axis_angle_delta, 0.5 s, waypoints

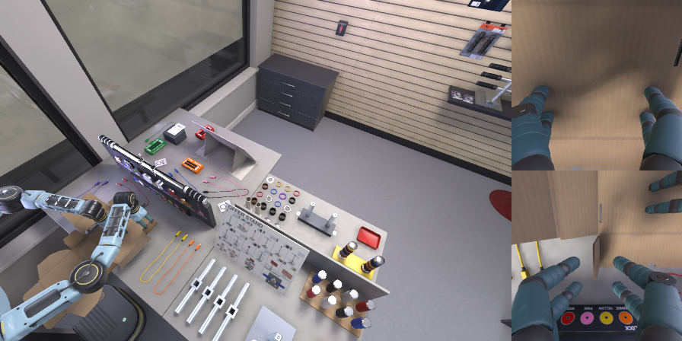R 590 -134 897, 0 0 -100, 0 100 0, 40, tips 19 -28 131, 19 28 131, -19 28 131, -19 -28 131. L 488 38 794, 1 0 -100, 1 100 0, 112, tips 18 66 131, 19 -66 131, -19 -66 131, -19 66 131. Base. Camera 481 -839 1930, 53 31 -79, 53 -85 3

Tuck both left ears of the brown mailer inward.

right position: 0.2 -0.5 -3.9; rotation: 0.44 0.90 0.05 0.1; gripper: 4.0; thumb: 0.0 0.0 0.0; index: 0.0 0.0 0.0; middle: 0.0 0.0 0.0; ring: 0.0 0.0 0.0
left position: -0.1 0.1 -1.1; rotation: 0.44 0.90 -0.05 0.3; thumb: 0.0 -0.6 0.3; index: 0.0 -0.3 -0.1; middle: 0.0 -0.2 0.0; ring: 0.0 -0.6 0.3
base: 0.0 0.0 0.0
